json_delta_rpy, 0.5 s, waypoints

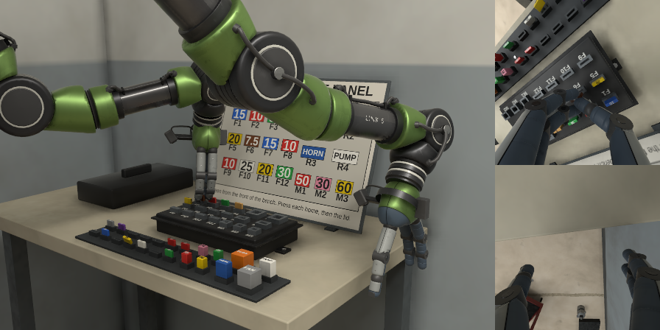R 569 -400 5, 0 0 -100, 100 0 0, 126, tips 0 -75 146, 12 74 147, -12 74 147. L 536 13 75, -20 -10 -97, 61 76 -21, 0, tips 0 4 143, 12 -7 146, -12 0 143. Base. Camera -225 -773 376, 73 64 -22, 66 -75 -1

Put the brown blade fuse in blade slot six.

{"right": {"position": {"x": -0.4, "y": 0.2, "z": 0.2}}, "left": {"position": {"x": -1.5, "y": 0.3, "z": -5.2}, "rotation": {"roll": 0.1, "pitch": 0.0, "yaw": 0.5}, "thumb": {"thumb_x": 0.0, "thumb_y": -20.1, "thumb_z": -12.0}, "index": {"index_x": 0.0, "index_y": 23.8, "index_z": -13.9}, "middle": {"middle_x": 0.0, "middle_y": 13.8, "middle_z": -8.0}}, "base": {"forward": 0.1, "left": 0.0, "turn_left": 0.0}}
